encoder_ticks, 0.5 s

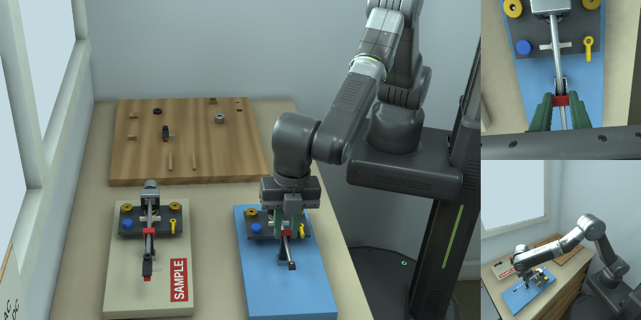R joints -77 50 60 0 70 147, 266 590 112, 0 0 -100, -94 -33 0, 22. Torso joints 463. Base. Camera 162 1512 888, 18 -81 -55, -97 -24 4
1176,2622,2725,2050,2844,3725,22,463,0,0,2048

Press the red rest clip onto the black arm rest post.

1176,2632,2731,2048,2829,3726,0,461,0,0,2048
